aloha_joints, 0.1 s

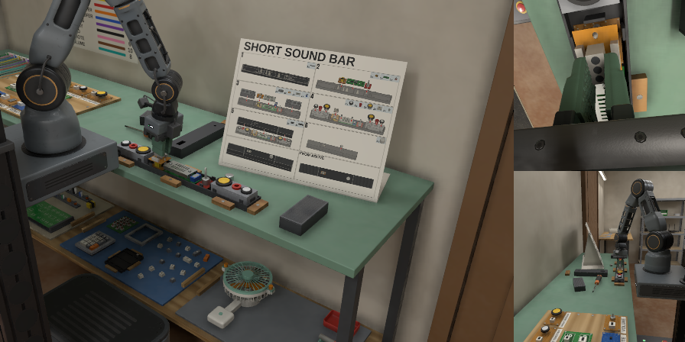R joints 43 19 139 14 30 -147, 274 -170 67, -1 17 -98, 100 3 0, 13. Torso joints 483. Base. Camera -635 -1152 695, 72 52 -46, 60 -80 4
[0.754, 0.333, 2.425, 0.245, 0.522, -2.572, 0.13, 0.483, 0.000, 0.000, 0.000]

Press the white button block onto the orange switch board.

[0.754, 0.351, 2.424, 0.252, 0.506, -2.581, 0.00, 0.483, 0.000, 0.000, 0.000]
